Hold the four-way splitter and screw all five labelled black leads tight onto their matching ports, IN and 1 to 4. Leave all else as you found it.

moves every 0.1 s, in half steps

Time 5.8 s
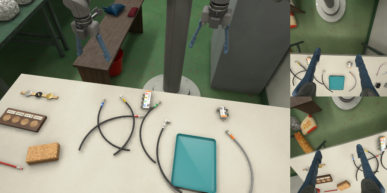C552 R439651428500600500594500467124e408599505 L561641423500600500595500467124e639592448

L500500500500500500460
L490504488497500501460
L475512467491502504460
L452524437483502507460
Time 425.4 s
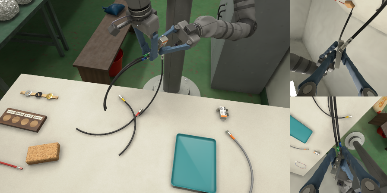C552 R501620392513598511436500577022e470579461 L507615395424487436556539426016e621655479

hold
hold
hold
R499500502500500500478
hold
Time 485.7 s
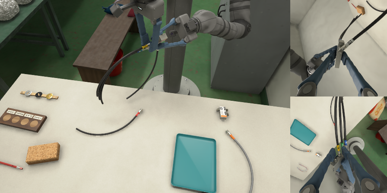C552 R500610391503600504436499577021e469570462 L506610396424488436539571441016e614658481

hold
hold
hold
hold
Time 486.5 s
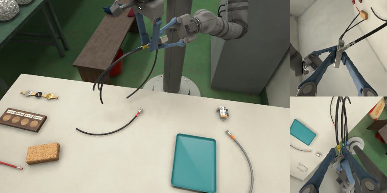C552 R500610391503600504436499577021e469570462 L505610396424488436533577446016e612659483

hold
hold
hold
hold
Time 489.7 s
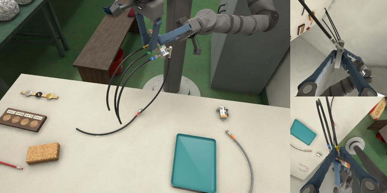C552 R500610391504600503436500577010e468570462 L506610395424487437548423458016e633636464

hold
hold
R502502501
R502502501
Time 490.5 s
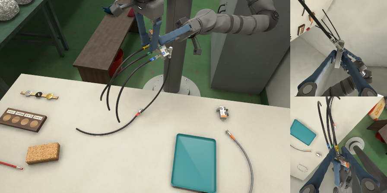C552 R500610391503600504436499577021e469570462 L507610395424488436549424457016e633636464

L495498504580514568500
L494500503607518594500
R500502500499500497500 L496500503622520604500
L498502504626520608500
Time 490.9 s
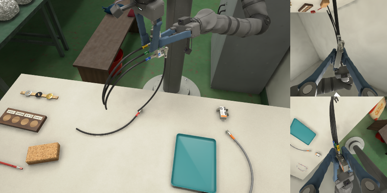C552 R501611391504600504436499576021e469570462 L506610395424488437564475428016e627645470

L498500504628520609500
R500500500500500500500 L498498504628520609500
L498498504615518600500
L499498502582514572500
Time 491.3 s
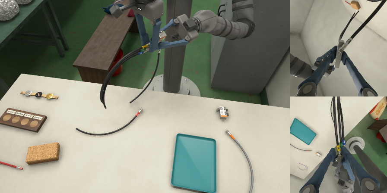C552 R501611391505600504436500577021e468570462 L506610396424488436547558433016e616656479

L499498502
L500496500
hold
hold
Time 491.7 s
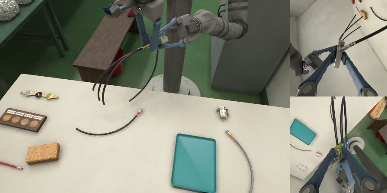C552 R500610391504600504436499577021e469570462 L506610396424488436533577446016e612659483

hold
hold
R502502501500500500486
hold
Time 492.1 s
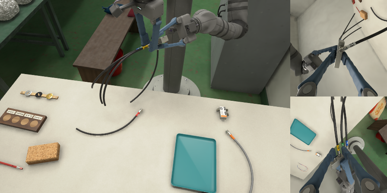C552 R500610391504600504436500577021e469570462 L506610396424488436533577446016e612659483

hold
hold
hold
hold
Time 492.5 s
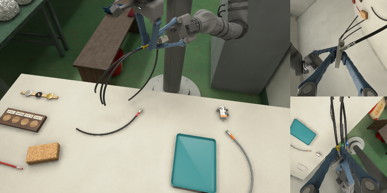C552 R500610391504600504436499577010e469570462 L506610396424487436533577446016e612659482

hold
R503502499501500498497
R503502499501500498497
R503502499501500498497 L498500499473496479500
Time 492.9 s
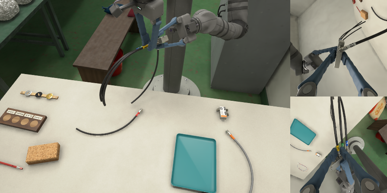C552 R500610391504600504436499577010e469570462 L506610396424487436533578446016e612659483

R502502501500500500497 L500500500437490447500
L501502498403484418500
L502502496382480401500
R502502501500500500497 L502500496374480395500
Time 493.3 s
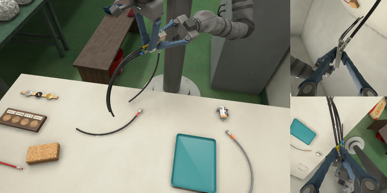C552 R500610391504600504436499577010e469570462 L506610396424487436556537426016e619654477

R503502499500500500497 L503500495371480393500
R503502499500500500497 L505498496371480393500e570414435
R503502499500500500497 L505498496373480394500e562410437
R502502501500500500497 L504496497397482415500e546426450
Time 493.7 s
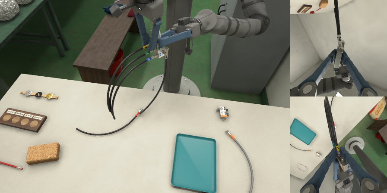C552 R500610391504600504436499576010e469570462 L506610395424487437561452437016e629643468

R502502501500500500497 L502498496434488445500e527452469
R502502501500500500497 L501498498e512478486
R500502500500500500497 Le503494495
R500502500500500500497 Le500500500
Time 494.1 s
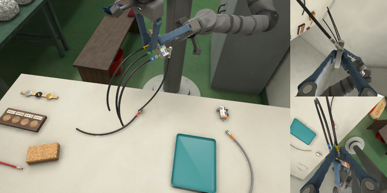C552 R501611391504600504435499576010e469570462 L506610395424487436548424457016e633636464

R500500500500500500497 Le499502502
R500502500500500500497 Le499504502
R500502500500500500497 Le499504502
R499502502500500500497 Le499504502
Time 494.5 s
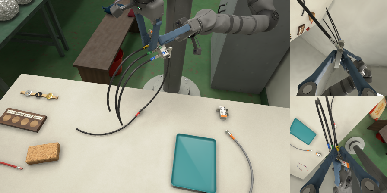C552 R501611391504600504435500576010e469570462 L506610395424487436548423458016e633636464

R499502502500500500497 Le499504502
R499500502500500500511 Le499504502
Le499504502
Le499504502
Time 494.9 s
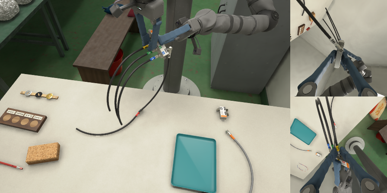C552 R500611391504600504435500576011e468570462 L506610395424487436548423457016e633636464

R502502501 Le499504502
Le497504501
Le496504503
Le496504503
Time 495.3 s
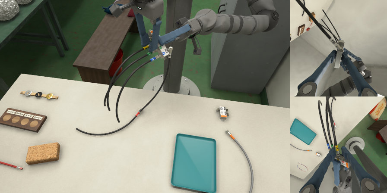C552 R500610391504600503435500576021e468570463 L507610395424488436548423457016e633636464

R502502501 Le496504503
L497496501510504512500
L497496501543508538500
L496498503579514570500
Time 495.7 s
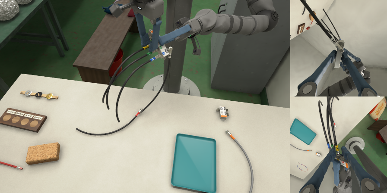C552 R500610391504600504435500576021e468570463 L507610395424488436551428453016e633637465

L495498504607518594500
R500502500 L495502504622520604500
L496502503626520608500
L498500504628522609500
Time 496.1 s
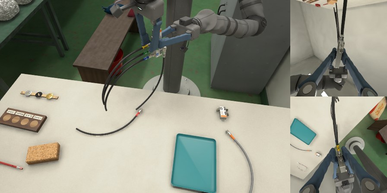C552 R501611391504600504435500576021e468570462 L506610395424487436564497423016e625648472

L498498504628520609500
L498498504616520598500
L498498504583514570500
L499498502
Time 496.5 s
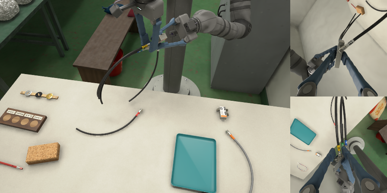C552 R500611391504600504436500576021e468570462 L505610396424488436539570440016e614658481

hold
hold
L498496499500500504500
hold
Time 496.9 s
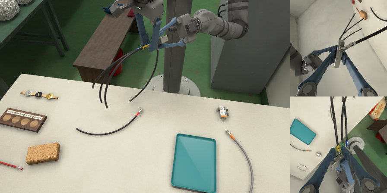C552 R500610391504600504436500577021e469570462 L506610396424488436533577446016e613659482

R502502501501500498500
hold
hold
hold
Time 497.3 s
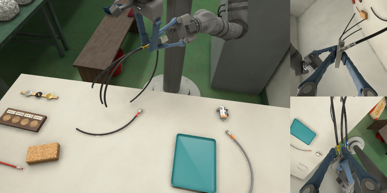C552 R500610391504600504436500577021e469570462 L506610396424488436533577446016e612659482

hold
hold
R503504499500500500486
hold
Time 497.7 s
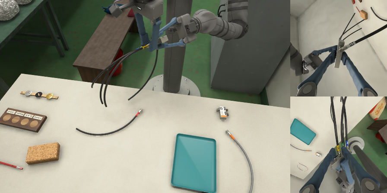C552 R500610391504600504436499576021e469570462 L506610396424488436533577446016e612659482

hold
hold
R502502501
L499498502
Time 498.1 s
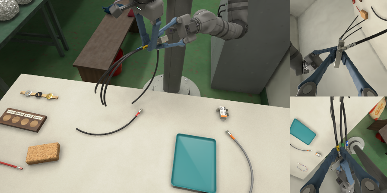C552 R500610391504600504436499577010e469570462 L506610396424487436533577446016e612659483

hold
R502502501500500500497
R502502501500500500497 L498500499479498485500
R502502501500500500497 L498500499445492454500
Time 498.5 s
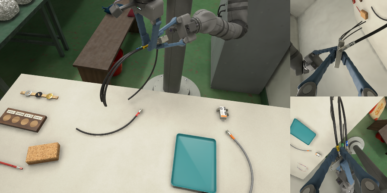C552 R500610391504600504436499576010e469570462 L506610396424487436534576445016e612659482

R503502499500500500497 L501502498409486424500
R504502500 L502500496387482405500
L502500496375480397500
L503500495373480394500
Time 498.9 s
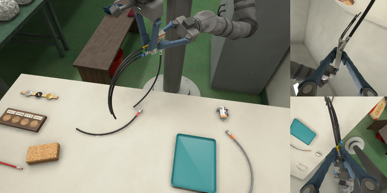C552 R500610391504600504435499576010e469570462 L506610396424487436561520423016e621652475

L505498496371478393500
L505496496371478393500e563412436
L505496496389482409500e550420447
L502496496426488439500e533442463
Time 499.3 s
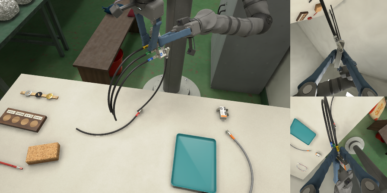C552 R500610391504600504435499576010e469570462 L506610395424487436557439445016e631640467

Le516470481
R502502501500500500497
R502502501500500500497
R502502501501500498497
